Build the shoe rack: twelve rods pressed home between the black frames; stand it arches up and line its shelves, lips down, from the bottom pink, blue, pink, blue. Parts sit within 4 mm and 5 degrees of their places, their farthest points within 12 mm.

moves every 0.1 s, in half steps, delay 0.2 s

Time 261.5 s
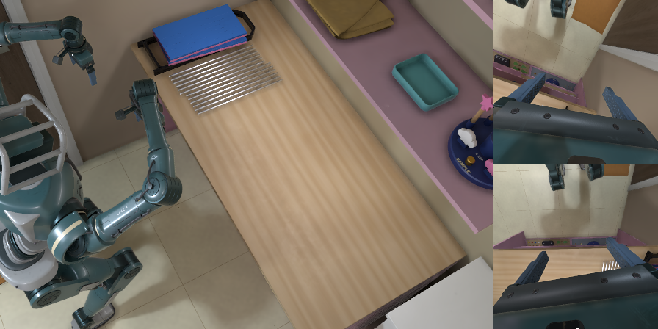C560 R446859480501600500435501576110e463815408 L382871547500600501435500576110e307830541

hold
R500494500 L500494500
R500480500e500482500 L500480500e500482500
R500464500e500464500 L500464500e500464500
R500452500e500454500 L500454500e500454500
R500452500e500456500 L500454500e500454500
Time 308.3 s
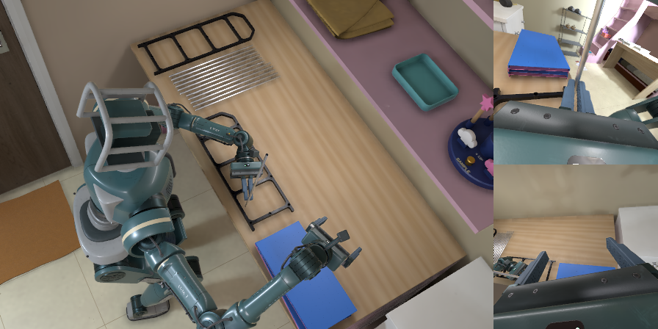C560 R584822382559557557570500429110e502840323 L526907442507520402400497493007e457910529

L495502488
hold
hold
hold
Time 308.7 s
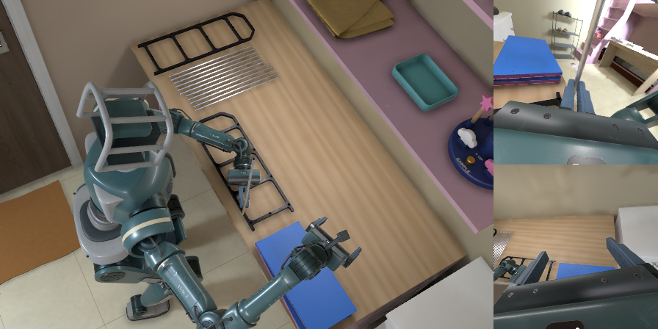C560 R584822382559557557570500429110e502840323 L524908439504517402400500496007e457911527

L500500500
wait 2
L508502492
L518502484
L530504470
L535508466
L528514472
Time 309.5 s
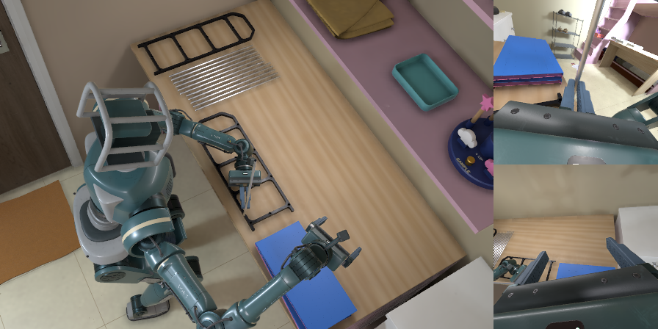C560 R584822382559557557570500429110e502840323 L526908437504517402400500496007e458911525

L516518487
L505522497
L500520500
L500518500
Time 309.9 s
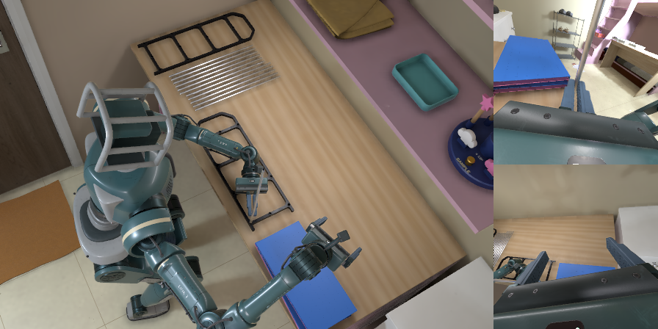C560 R584822382559557557570500429110e502840323 L532911431504517402400500496007e463911519

L500516500
L500514500
hold
hold
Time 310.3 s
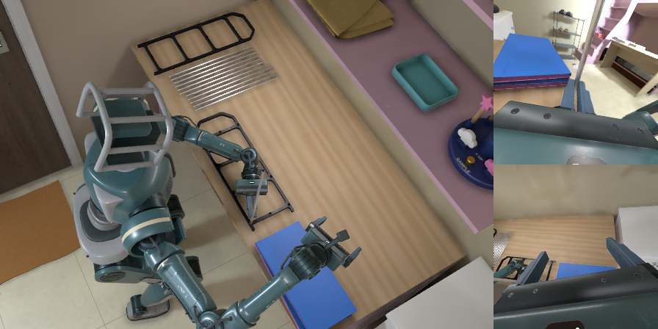C560 R584822382559557557570499429110e502840323 L532914431504517401400500496007e463911519

hold
L500518500
L500526500
L500528498
L500528498
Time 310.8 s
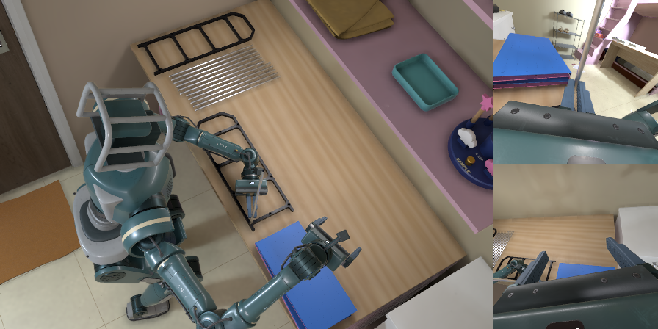C560 R584822382559557557570499429110e502840323 L532914432504516401400500496007e462912518

hold
hold
L500516498
L500504498
